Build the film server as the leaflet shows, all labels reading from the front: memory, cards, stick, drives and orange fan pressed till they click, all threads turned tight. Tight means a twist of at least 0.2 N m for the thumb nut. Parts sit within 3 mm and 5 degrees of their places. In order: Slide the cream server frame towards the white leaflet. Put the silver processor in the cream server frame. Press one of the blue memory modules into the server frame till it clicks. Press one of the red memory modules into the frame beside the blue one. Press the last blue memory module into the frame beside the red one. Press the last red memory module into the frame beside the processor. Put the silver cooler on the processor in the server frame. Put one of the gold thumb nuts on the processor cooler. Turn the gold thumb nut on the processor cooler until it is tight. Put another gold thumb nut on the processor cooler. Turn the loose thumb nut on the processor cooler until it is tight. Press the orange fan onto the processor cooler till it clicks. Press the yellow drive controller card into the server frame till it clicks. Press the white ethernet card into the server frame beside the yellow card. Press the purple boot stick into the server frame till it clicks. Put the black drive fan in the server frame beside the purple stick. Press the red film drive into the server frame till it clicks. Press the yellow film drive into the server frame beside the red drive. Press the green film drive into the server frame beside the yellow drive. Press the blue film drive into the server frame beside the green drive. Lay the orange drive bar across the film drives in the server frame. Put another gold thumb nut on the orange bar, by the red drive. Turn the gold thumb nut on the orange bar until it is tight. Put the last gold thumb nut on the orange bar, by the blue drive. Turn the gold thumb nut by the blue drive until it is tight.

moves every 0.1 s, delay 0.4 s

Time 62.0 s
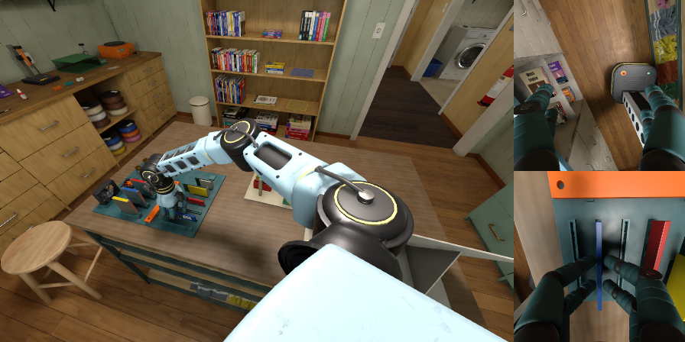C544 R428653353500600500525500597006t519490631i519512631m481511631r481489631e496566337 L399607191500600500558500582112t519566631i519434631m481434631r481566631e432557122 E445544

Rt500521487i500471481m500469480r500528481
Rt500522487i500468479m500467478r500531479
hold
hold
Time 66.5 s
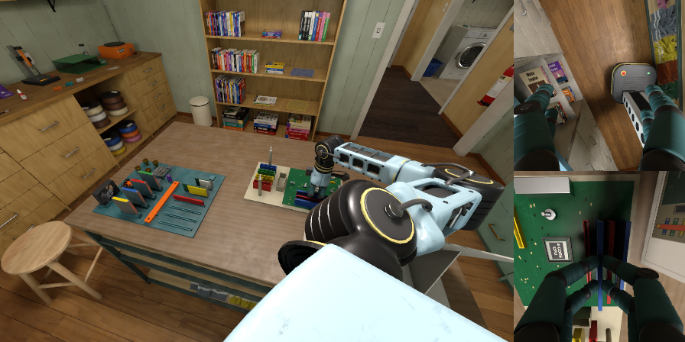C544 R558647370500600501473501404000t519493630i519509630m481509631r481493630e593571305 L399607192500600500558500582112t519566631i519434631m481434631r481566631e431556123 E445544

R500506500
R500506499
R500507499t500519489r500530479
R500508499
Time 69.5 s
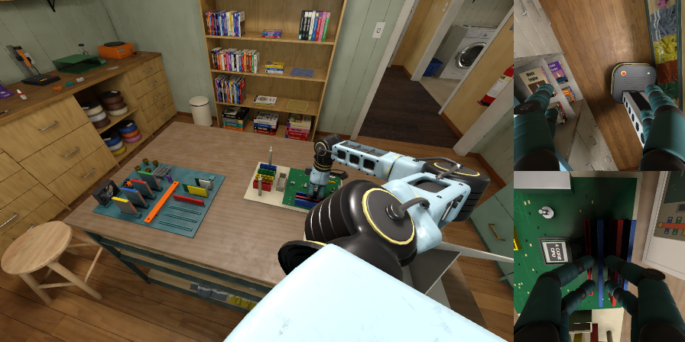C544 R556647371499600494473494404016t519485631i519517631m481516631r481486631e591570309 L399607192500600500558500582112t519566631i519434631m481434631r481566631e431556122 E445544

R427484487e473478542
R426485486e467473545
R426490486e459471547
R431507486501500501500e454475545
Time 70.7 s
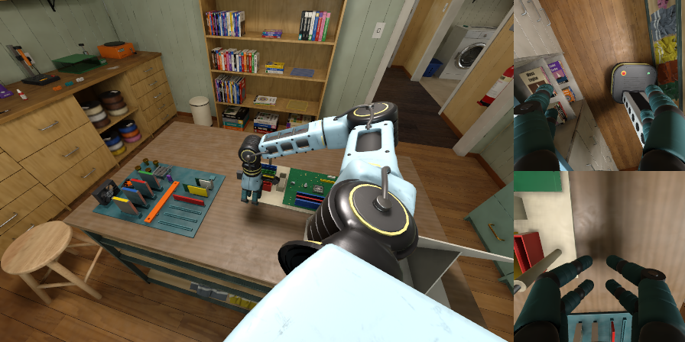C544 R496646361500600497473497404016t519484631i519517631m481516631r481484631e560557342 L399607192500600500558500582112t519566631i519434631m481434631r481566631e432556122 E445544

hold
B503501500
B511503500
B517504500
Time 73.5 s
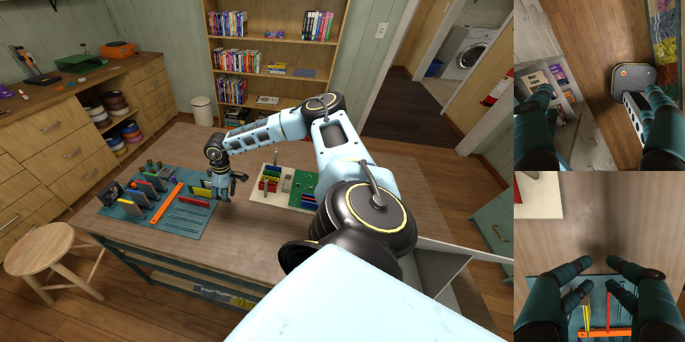C544 R467642364501600498474498404016t519484631i519517631m481516631r481484631e532555348 L399607192500600500558500582112t519566631i519434631m481434631r481566631e432556122 E445544

R468518503
R486517501
hold
hold
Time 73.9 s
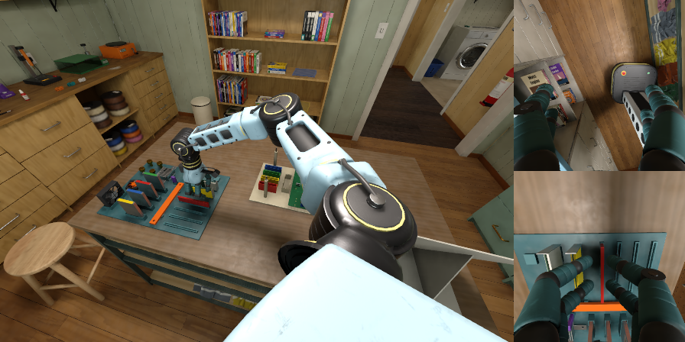C544 R444641367501600499474499403016t519484631i519517631m481516631r481484631e509558345 L399607192500600500558500582112t519566631i519434631m481434631r481566631e432556122 E445544

hold
hold
hold
hold
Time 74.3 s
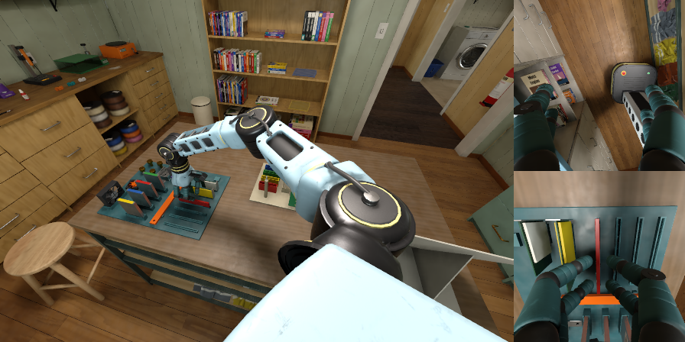C544 R438646368500600499474500403016t519484631i519517631m481516631r481484631e505561342 L399607191500600500558500582112t519566631i519434631m481434631r481566631e432557122 E445544

hold
R502499500
R502499501
hold
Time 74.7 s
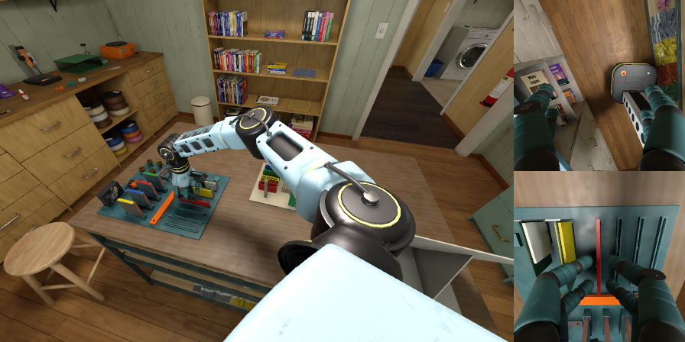C544 R438646368500600500474500403016t519484631i519517631m481516631r481484631e505561342 L399607191500600500558500582112t519566631i519434631m481434631r481566631e432556122 E445544

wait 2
R502507499
R502514499
R502519499
R501519499
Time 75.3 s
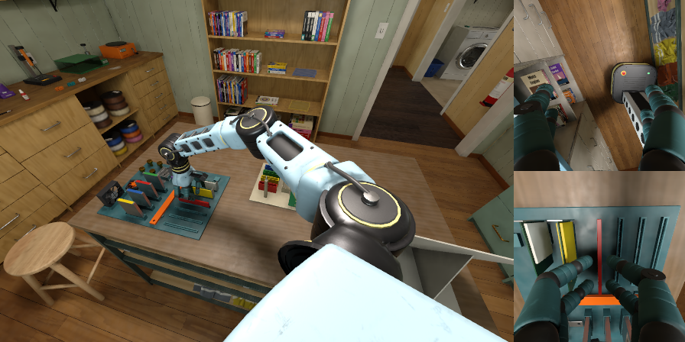C544 R439646368500600500474500403016t519484631i519517631m481516631r481484631e505561343 L399607191500600500558500582112t519566631i519434631m481434631r481566631e432556122 E445544

R501514499
hold
hold
Rt500505500i500495500m500495500r500505500
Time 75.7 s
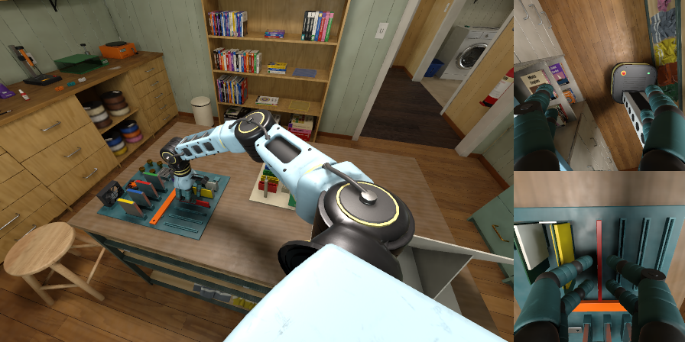C544 R439651368500600500474500403016t519484631i519517631m481516631r481484631e504564342 L399607191500600500558500582112t519566631i519434631m481434631r481566631e432556122 E445544

hold
Rt500505500i500495500m500495500r500505500
Rt500505500i500495500m500495500r500505500
Rt500505500i500495500m500495500r500505500
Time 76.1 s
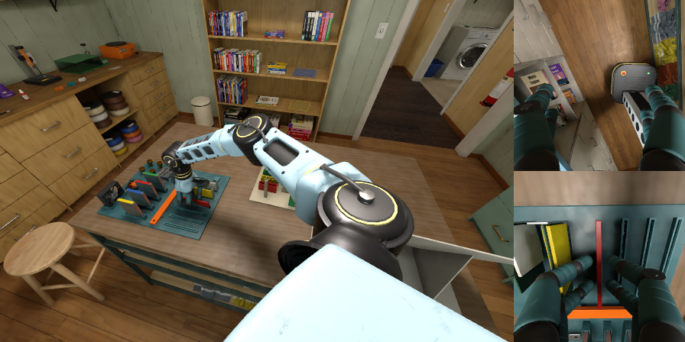C544 R439653368500600500474500403014t519485631i519516631m481515631r481485631e503565341 L399607191500600500558500582112t519566631i519434631m481434631r481566631e432556122 E445544

Rt500501500i500498500m500499500r500503500
Rt500508496i500488494m500488494r500512494
Rt500516491i500475486m500475486r500524486
Rt500522487i500468478m500467478r500532478
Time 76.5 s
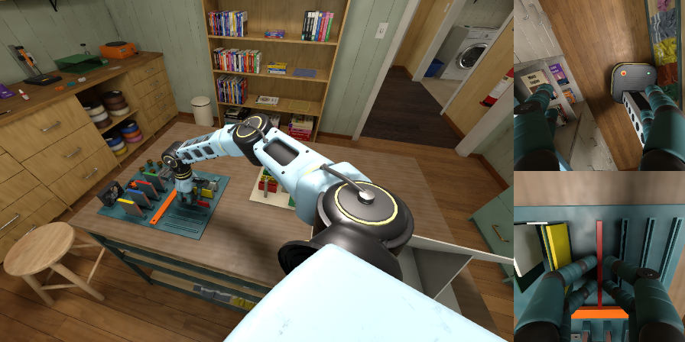C544 R439653368500600500474500403004t519491632i519511631m481510631r481490631e503565341 L399607191500600500558500582112t519566631i519434631m481434631r481566631e432556122 E445544

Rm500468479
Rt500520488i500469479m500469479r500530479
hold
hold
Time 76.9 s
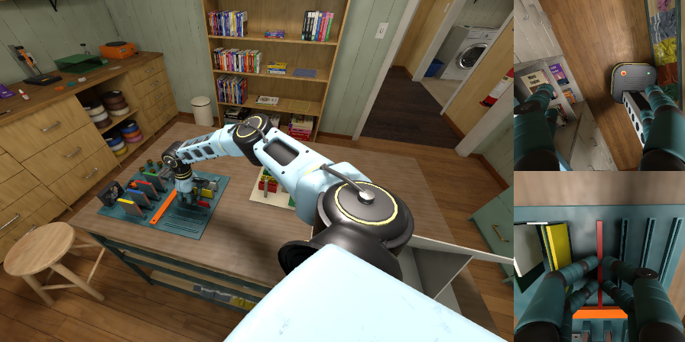C544 R439653368500600500474500403000t519493630i519509631m481509631r481492631e503565341 L399607191500600500558500582112t519566631i519434631m481434631r481566631e432556122 E445544

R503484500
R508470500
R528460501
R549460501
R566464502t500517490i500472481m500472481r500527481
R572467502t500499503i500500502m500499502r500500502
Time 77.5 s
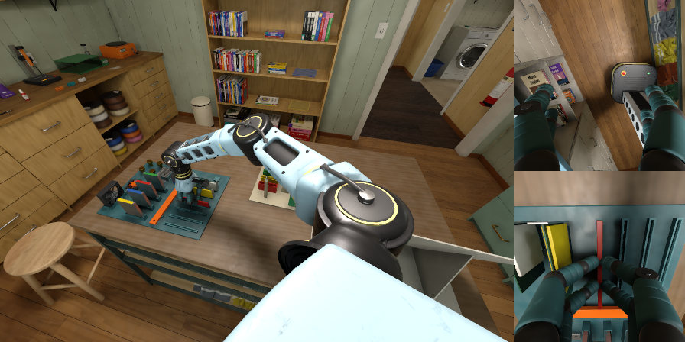C544 R439651368500600500474500403000t519493630i519509630m481509631r481493630e505563342 L399607191500600500558500582112t519566631i519434631m481434631r481566631e432556122 E445544

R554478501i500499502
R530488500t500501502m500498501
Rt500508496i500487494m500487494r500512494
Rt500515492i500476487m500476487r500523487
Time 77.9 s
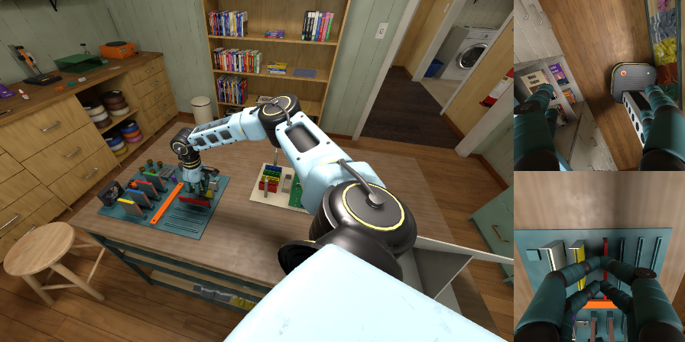C544 R454638369499600501474501403000t519496629i519506629m481506629r481496629e527554348 L399607191500600500558500582112t519566631i519434631m481434631r481566631e432557122 E445544

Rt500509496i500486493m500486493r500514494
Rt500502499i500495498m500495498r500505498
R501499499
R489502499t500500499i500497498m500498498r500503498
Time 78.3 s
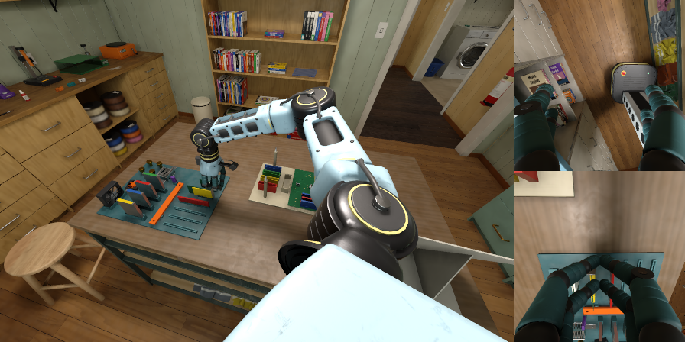C544 R464634369499600500474500403000t519495631i519507631m481506631r481494631e534553348 L399607192500600500558500582112t519566631i519434631m481434631r481566631e431556122 E445544

R471507498t500494500i500504499m500504499r500496499
R450513498t500489500i500509500m500510500r500490500
R435517496t500490500i500510500m500510500r500489500
R439522496r500492500
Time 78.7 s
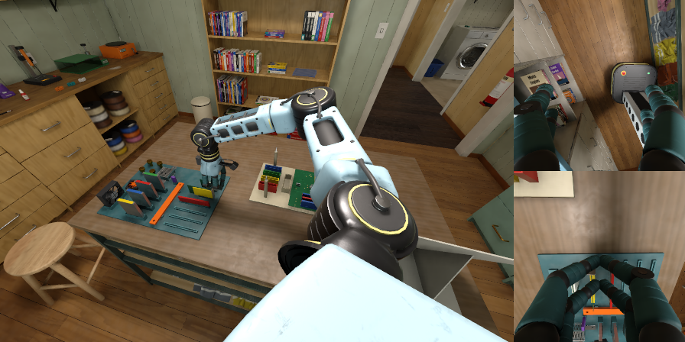C544 R464634369500600500474500403000t519494631i519507632m481506632r481494631e533553348 L399607192500600500558500582112t519566631i519434631m481434631r481566631e432557122 E445544

R454527496
R475523497i500501500m500501500r500499500
R490514498
Rt500501500
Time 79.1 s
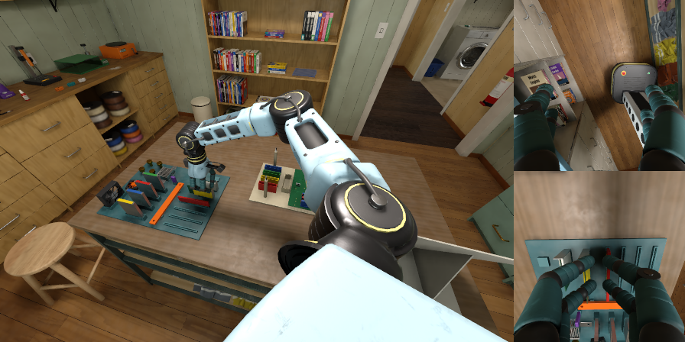C544 R448638369501600499474499403015t519484631i519515631m481515631r481485631e513557346 L399607192500600500558500582112t519566631i519434631m481434631r481566631e432556122 E445544

Ri500499500m500499500r500501500
R500500500
hold
hold
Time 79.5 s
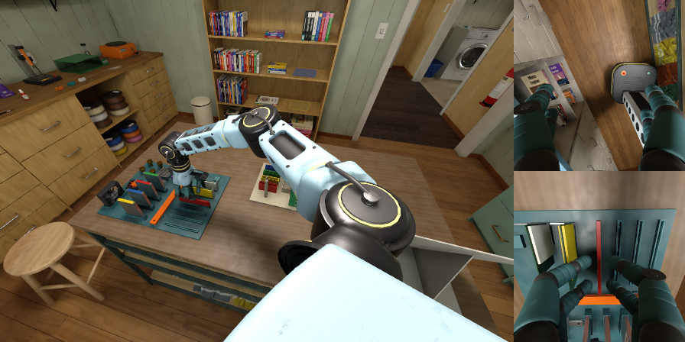C544 R439645368500600499474500403018t519483631i519517631m481517631r481483631e506561343 L399607191500600500558500582112t519566631i519434631m481434631r481566631e432557122 E445544

R501507500
R501514499
R501520499
R502520500
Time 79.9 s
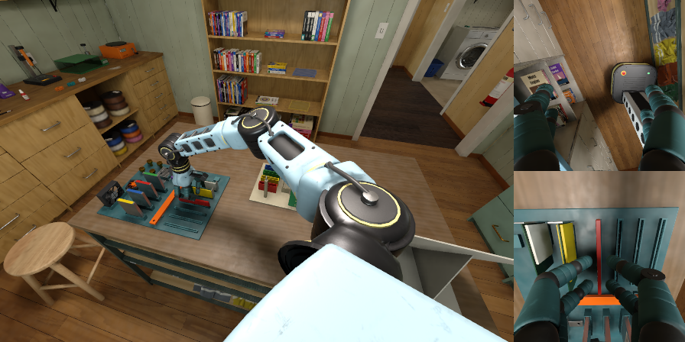C544 R439645368500600500474500403016t519484631i519516631m481516631r481484631e506561343 L399607191500600500558500582112t519566631i519434631m481434631r481566631e432556122 E445544

R501514500
hold
hold
Rt500504500i500495500m500495500r500504500
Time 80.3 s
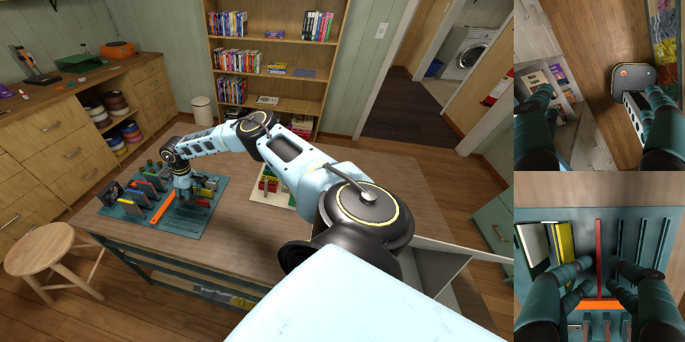C544 R439650368500600500474500403016t519484631i519516631m481516631r481484631e504564342 L399607191500600500558500582112t519566631i519434631m481434631r481566631e432556122 E445544

hold
Rt500504500i500495500m500495500r500504500
Rt500504500i500495500m500495500r500504500
Rt500504500i500495500m500495500r500504500
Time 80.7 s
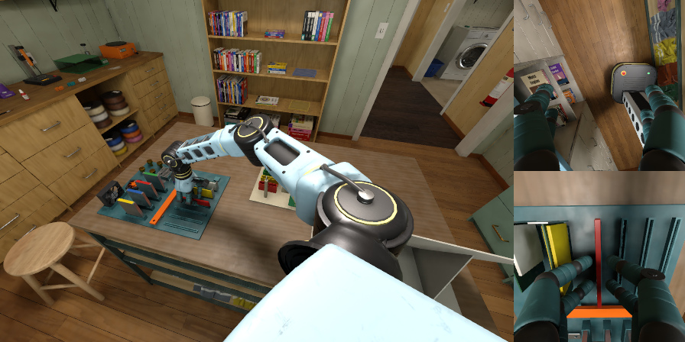C544 R439653368500600500474500403016t519484631i519516631m481516631r481484631e503565341 L399607191500600500558500582112t519566631i519434631m481434631r481566631e432556122 E445544

Rt500504500i500495500m500495500r500504500
Rt500503498i500494497m500494497r500505498
Rt500512494i500482490m500482490r500518491
Rt500519489i500471481m500471481r500529482
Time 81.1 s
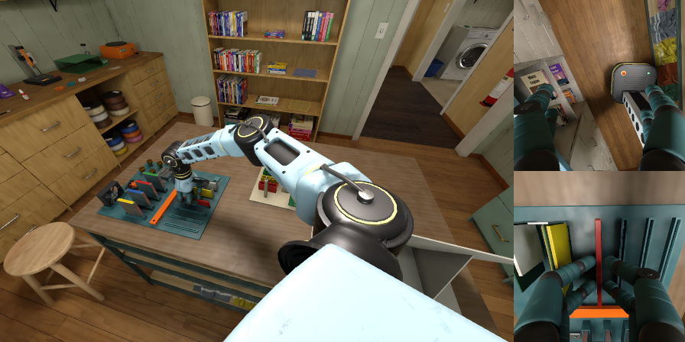C544 R439653368500600500474500403005t519489631i519510631m481510631r481489631e503565341 L399607191500600500558500582112t519566631i519434631m481434631r481566631e432556122 E445544

Rt500521488i500469479m500469479r500531479
hold
Rr500530480
hold
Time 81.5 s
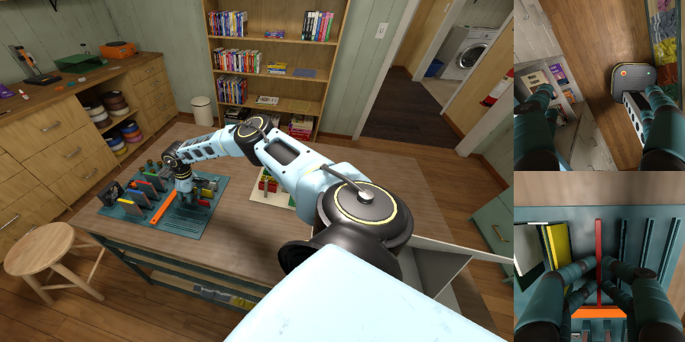C544 R439653368500600500474500403000t519491630i519507630m481507631r481491630e504565341 L399607191500600500558500582112t519566631i519434631m481434631r481566631e432556122 E445544

hold
R505486500
R511472500
R530462501
R550460502
R566461502
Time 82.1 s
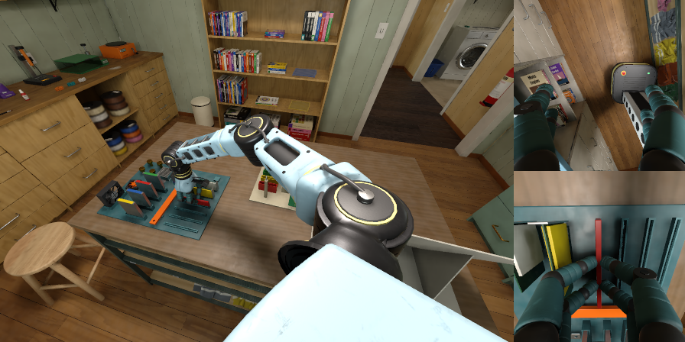C544 R439653368500600500474500403000t519491630i519507630m481507631r481491630e504565342 L399607191500600500558500582112t519566631i519434631m481434631r481566631e432557122 E445544

R573464502
R576469502
R577473502
R579476502499501499500
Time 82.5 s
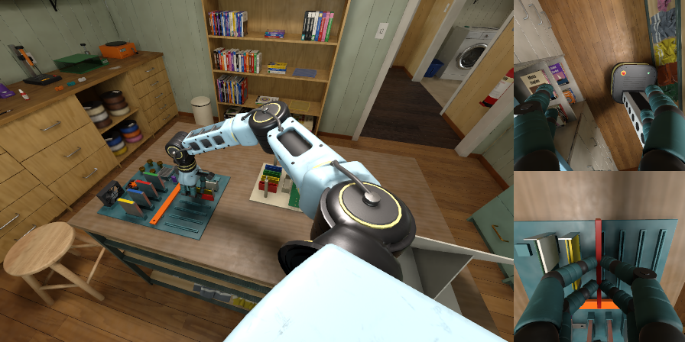C544 R449641369500600501474500403000t519491630i519507630m481507631r481491630e521556348 L399607191500600500558500582112t519566631i519434631m481434631r481566631e432557122 E445544

R579478502
R580479502
R580479502
R580479503e561517460
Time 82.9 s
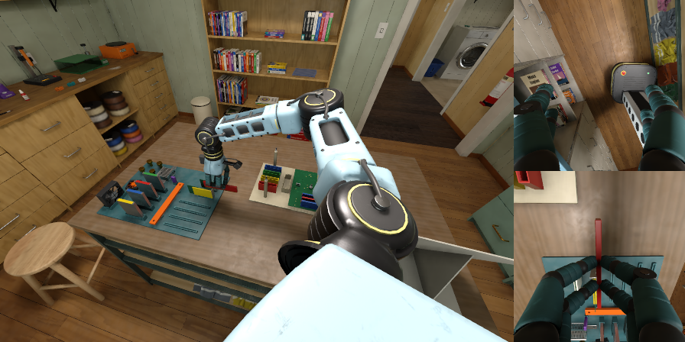C544 R474630370499600501474500403000t519491630i519507630m481507631r481491630e548553346 L399607192500600500558500582112t519566631i519434631m481434631r481566631e432556122 E445544

R580481503e556519456
R580488502e548521454
R580497502
R578512502500501499500
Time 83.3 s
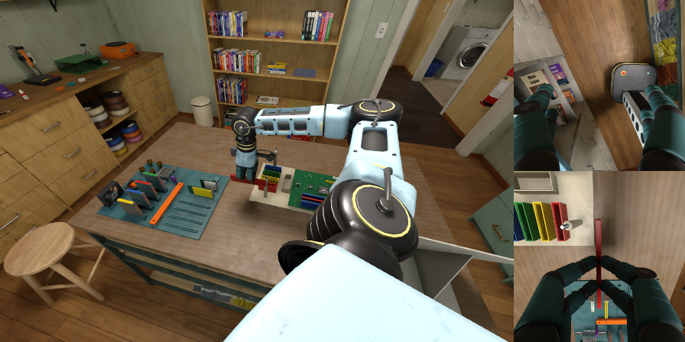C544 R500623371499600500473500404000t519491630i519507630m481507631r481491630e571557336 L399607192500600500558500582112t519566631i519434631m481434631r481566631e431556122 E445544

R576525502e528510458
R575534502e523510460
R573538502
R569540502
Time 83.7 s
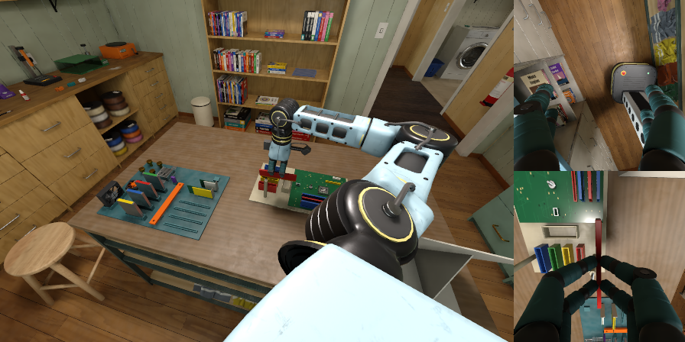C544 R526620372499600500473500404000t519491630i519507630m481507631r481491630e586563320 L399607192500600500558500582112t519566631i519434631m481434631r481566631e431556122 E445544

R562541502
R544542501e503507490
R525540500
R509528500
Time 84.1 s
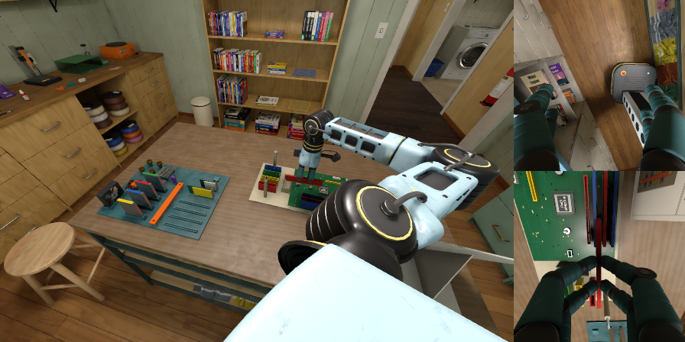C544 R550631373499600500473500404000t519491630i519507630m481507631r481491630e593566308 L399607192500600500558500582112t519566631i519434631m481434631r481566631e431556123 E445544

hold
R500504500
hold
hold
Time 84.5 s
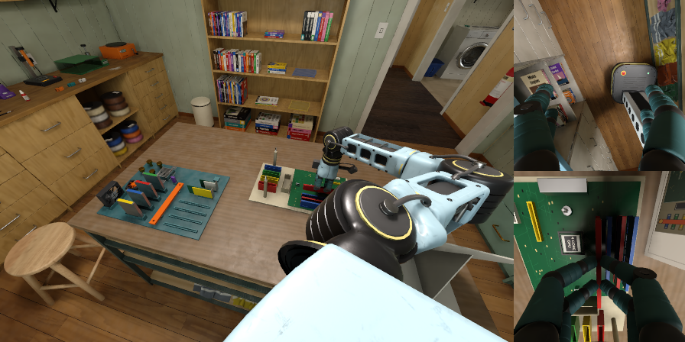C544 R564645373499600500473499404000t519491630i519507630m481507631r481491630e593568306 L399607192500600500558500582112t519566631i519434631m481434631r481566631e431556123 E445544

hold
hold
hold
R499500499
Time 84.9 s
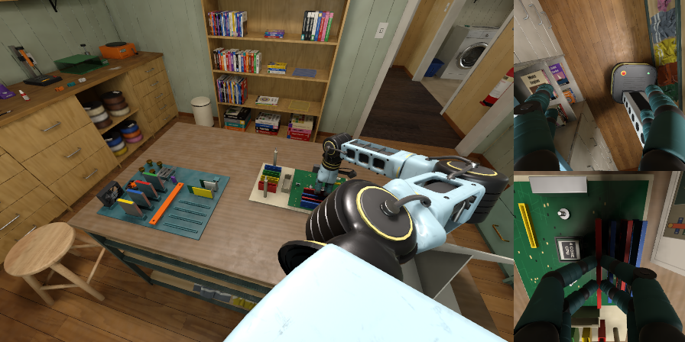C544 R565647373500600500472500404000t519491630i519507630m481507631r481491630e593568306 L399607192500600500558500582112t519566631i519434631m481434631r481566631e431556122 E445544

hold
R499499499t500519490i500469479m500469479
R499499499
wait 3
R500501499502500499500
R500502498505500498500
R500504498506500498500
R501505498
R501506499
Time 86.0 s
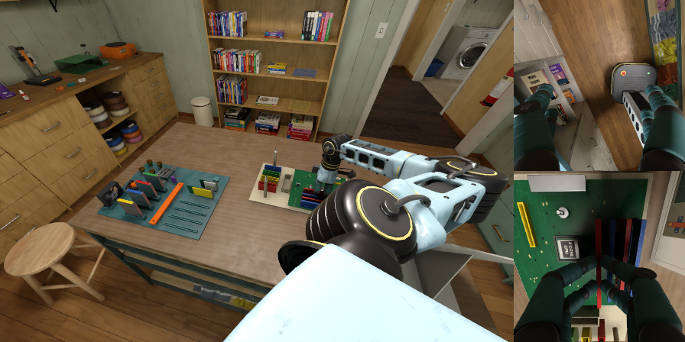C544 R564647373500600500472500404000t519491630i519507630m481507631r481491630e593568306 L399607192500600500558500582112t519566631i519434631m481434631r481566631e431556122 E445544

R500506499
R500506500
R500507500
R500509500
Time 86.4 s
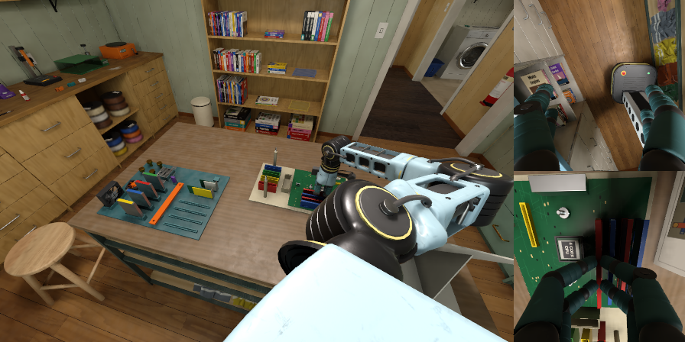C544 R564649373502600506472506404000t519491630i519507630m481507631r481491630e594568305 L399607192500600500558500582112t519566631i519434631m481434631r481566631e431556123 E445544

R500510500
R501511500
R501513500t500520488e499506499
R501515500
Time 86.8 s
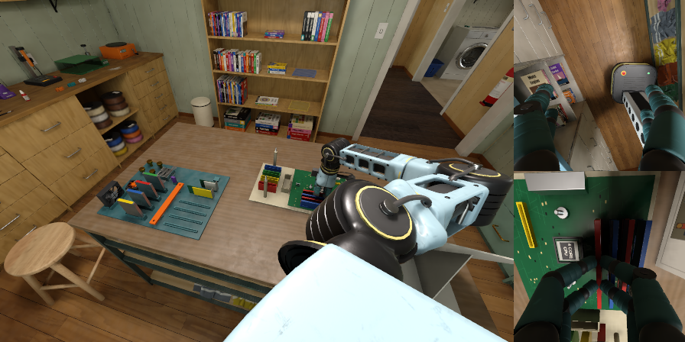C544 R564650373501600506473506404000t519491630i519507630m481507630r481491630e593568306 L399607192500600500558500582112t519566631i519434631m481434631r481566631e431557123 E445544

R501502502
R501501501
hold
hold
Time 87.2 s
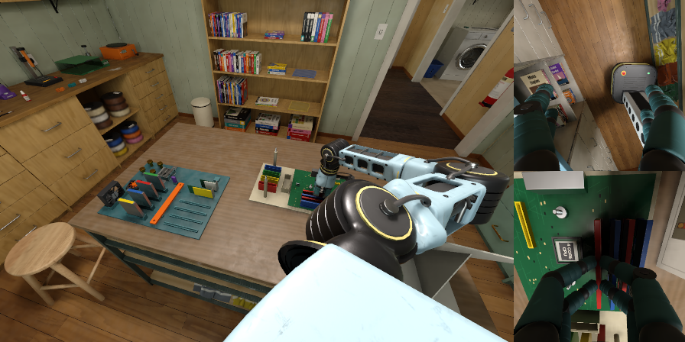C544 R564651374502600506473506404000t519491630i519506630m481506630r481491630e594569307 L399608192500600501558500582112t519566631i519434631m481434631r481566631e431557124 E445544

hold
hold
hold
R500501500
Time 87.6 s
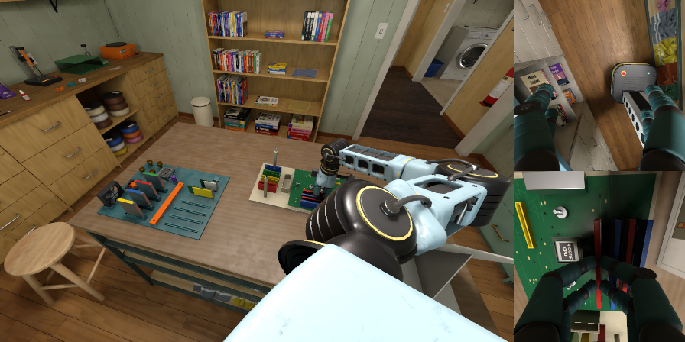C544 R564650373502600506472506404000t519491629i519506630m481506630r481491630e593568305 L399607192500600500558500582112t519566631i519434631m481434631r481566631e431556123 E445544

R500500500
R500499500
R500498500
R500497500
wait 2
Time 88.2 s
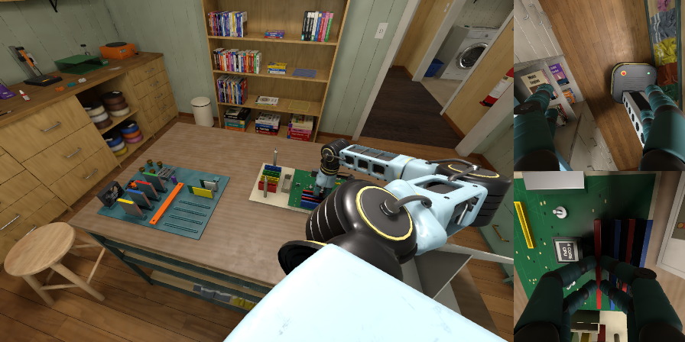C544 R564650373502600506472506404000t519491629i519506630m481507630r481491630e593568305 L399607192500600500558500582112t519566631i519434631m481434631r481566631e431556123 E445544

R501498499
hold
hold
R500500500
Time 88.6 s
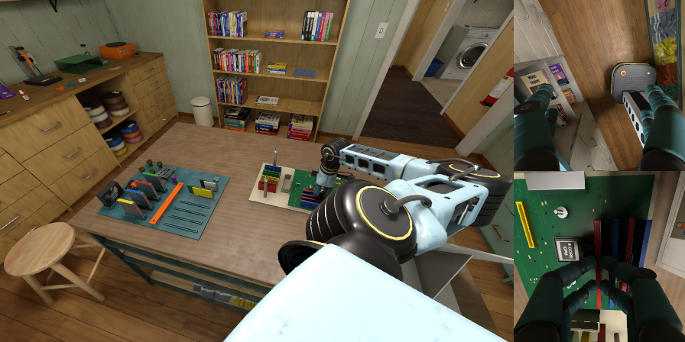C544 R564650373502600506473506404000t519491629i519506630m481507630r481491630e594568305 L399607192500600500558500582112t519566631i519434631m481434631r481566631e431556123 E445544

hold
R500498500
R500495500
R500493499
R500495499
hold
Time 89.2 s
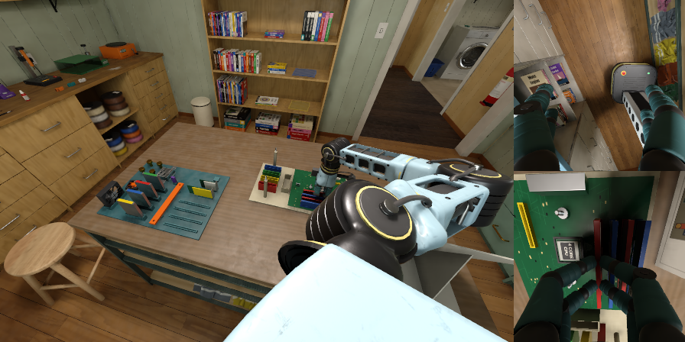C544 R564649373502600506473506404000t519491629i519506630m481507630r481491630e594568305 L399607192500600500558500582112t519566631i519434631m481434631r481566631e431556123 E445544

hold
hold
R500500499501501500500
R499501499502501499500
